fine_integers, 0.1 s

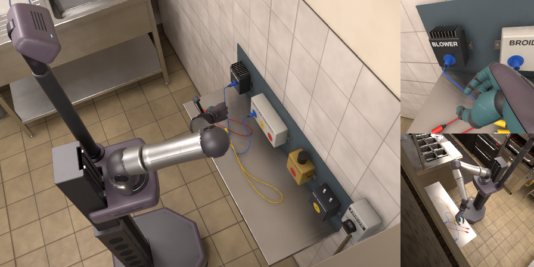R 481 317 139, 0 72 -70, 100 6 6, 12, tips 15 28 124, 15 66 125, 7 44 74, -10 40 66, -22 39 60. Base. Camera 240 -713 1541, 8 54 -84, 96 -27 -9
48057,31699,13945,-16840,-18374,-7743,1213,1502,2776,12407,1490,6625,12531,653,4353,7427,-1016,3989,6606,-2159,3923,5972,0,0,0

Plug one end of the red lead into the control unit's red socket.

46976,32876,12492,-14518,-19815,-6679,1231,1491,2732,12406,1480,6621,12522,567,4371,7376,-1025,4009,6558,-2132,3928,5941,13,-2,0
